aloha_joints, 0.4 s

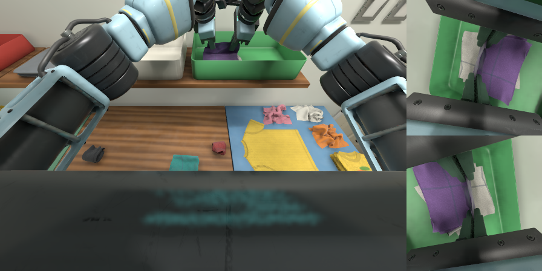R joints 99 15 -66 57 66 -82 -54, 673 -112 1207, 49 16 -86, 87 0 50, 3. L joints 104 -6 -69 35 69 -75 -53, 673 -34 1213, 49 -24 -84, -87 -1 -50, 3. Torso joints 518. Base. Head 0 54. Camera 82 0 1433, 58 0 -81, 0 -100 0
[1.807, -0.113, -1.212, 0.608, 1.210, -1.301, -0.919, 0.03, 1.722, 0.258, -1.151, 0.997, 1.157, -1.433, -0.938, 0.03, 0.518, 0.000, 0.000, 0.000, 0.002, 0.949]

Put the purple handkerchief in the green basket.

[1.795, -0.169, -1.203, 0.470, 1.212, -1.258, -0.996, 0.00, 1.699, 0.232, -1.154, 0.927, 1.149, -1.395, -0.977, 0.05, 0.518, 0.000, 0.000, 0.000, 0.001, 0.948]
